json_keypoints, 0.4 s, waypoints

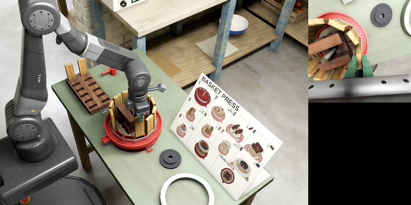R 429 -170 201, 0 0 -100, -26 -96 0, 11. Base. Camera -5 -865 1210, 39 54 -75, 82 -58 1
{"arm": {"points": [429.3, -170.5, 320.8, 433.2, -155.3, 200.9, 425.1, -185.1, 200.8]}, "base": [0.0, 0.0, 0.000]}

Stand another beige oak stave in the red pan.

{"arm": {"points": [430.1, -171.0, 308.2, 432.6, -161.0, 188.2, 427.3, -180.3, 188.2]}, "base": [-0.1, 0.0, 0.000]}
